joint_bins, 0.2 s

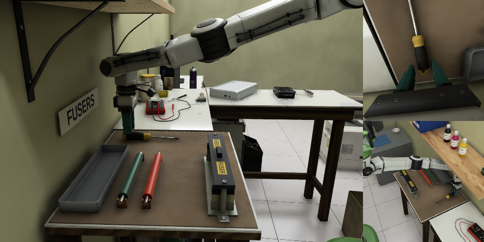R joints -11 68 80 34 -69 -77 -26, 955 -124 46, 0 0 -100, -5 100 0, 45. Torso joints 422. Base. Camera 698 876 398, 7 -95 -31, -100 -7 0

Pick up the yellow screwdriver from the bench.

134 124 125 115 129 134 134 121 128 128 128 128
